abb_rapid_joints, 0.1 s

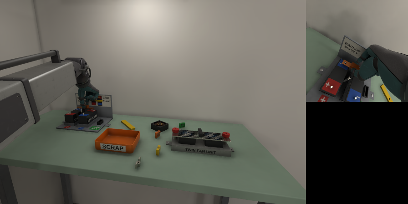R joints -20 99 209 0 -61 17, 796 290 922, -2 17 -99, 99 11 0, 0, tips 16 35 122, 16 61 122, 7 33 70, -8 29 64, -17 31 56. Torso joints 515. Base. Camera 172 -242 1157, 92 27 -27, 29 -96 2
MoveAbsJ [-19.6,98.6,208.5,-0.4,-60.6,16.7], vmax, fine, tool0;
g_MoveTo 0.0;
Set_thumb [15.7,35.3,121.5];
Set_index [16.4,61.5,122.1];
Set_middle [7.2,32.6,69.7];
Set_ring [-7.7,29.1,64.3];
Set_little [-16.7,31.2,56.4];
Set_torso [515.0];
Set_base [0.0,0.0,0.0];

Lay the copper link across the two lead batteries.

MoveAbsJ [-19.6,98.2,206.8,-0.4,-60.2,16.6], vmax, fine, tool0;
g_MoveTo 0.4;
Set_thumb [17.2,46.3,117.5];
Set_index [17.9,50.1,119.2];
Set_middle [7.2,32.2,70.2];
Set_ring [-8.0,29.0,63.3];
Set_little [-16.6,31.1,57.7];
Set_base [-0.2,0.1,0.0];
